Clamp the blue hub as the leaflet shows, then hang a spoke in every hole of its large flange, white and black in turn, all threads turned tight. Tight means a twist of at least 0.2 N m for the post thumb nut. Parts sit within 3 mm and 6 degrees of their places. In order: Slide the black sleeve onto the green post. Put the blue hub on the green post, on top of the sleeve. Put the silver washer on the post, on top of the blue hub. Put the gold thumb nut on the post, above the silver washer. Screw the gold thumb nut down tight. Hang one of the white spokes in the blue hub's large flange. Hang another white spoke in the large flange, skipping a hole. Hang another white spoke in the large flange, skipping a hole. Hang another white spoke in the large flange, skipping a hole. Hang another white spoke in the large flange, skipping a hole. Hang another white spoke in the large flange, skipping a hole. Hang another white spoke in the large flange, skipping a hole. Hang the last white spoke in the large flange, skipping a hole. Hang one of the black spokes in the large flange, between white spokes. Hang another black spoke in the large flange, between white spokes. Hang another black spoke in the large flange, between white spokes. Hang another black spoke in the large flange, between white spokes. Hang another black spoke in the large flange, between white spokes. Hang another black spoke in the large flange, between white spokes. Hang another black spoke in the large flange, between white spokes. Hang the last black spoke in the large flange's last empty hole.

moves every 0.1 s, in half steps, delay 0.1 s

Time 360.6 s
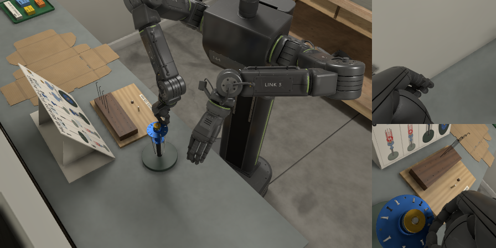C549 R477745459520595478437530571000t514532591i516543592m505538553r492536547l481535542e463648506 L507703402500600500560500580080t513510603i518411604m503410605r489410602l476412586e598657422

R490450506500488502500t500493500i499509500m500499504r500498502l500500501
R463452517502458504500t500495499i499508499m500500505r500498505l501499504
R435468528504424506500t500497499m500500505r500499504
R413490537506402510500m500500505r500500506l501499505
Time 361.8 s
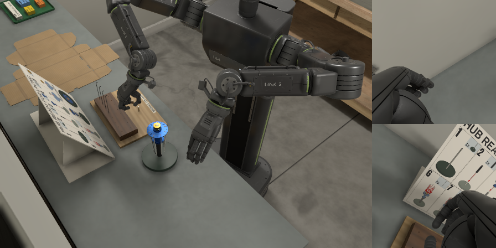C549 R446741476516599507412517455006t514527591i515553592m505537562r492534555l482533550e435662548 L507703402500600500560500580080t513510603i518411604m503410605r489410602l476412586e598657422

R444514556492416510500e495620650
R442514556492416508500e513608637
R442514558492416508500e524594619
R442514558492416506500
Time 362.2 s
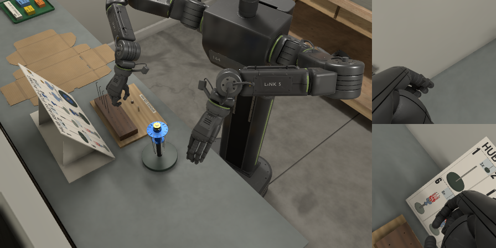C549 R435745486506599508449510415006t514527591i515553592m505537562r492534555l482533550e433687579 L507703402500600500560500580080t513510603i518411604m503410605r489410602l476412586e598657422

R442514558490416504500
R442514556490416504500
R442512554488418502500
R446512550490422502500
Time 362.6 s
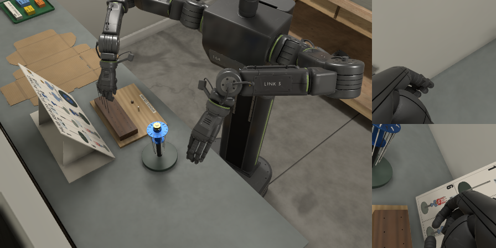C549 R425747496501600505495505400006t514527591i515553592m505537562r492534555l482533550e438693590 L507702402500600500560500580080t513510603i518411604m503410605r489410602l476412586e598656422

R454508544490430500500
R471504529494452500500
hold
hold
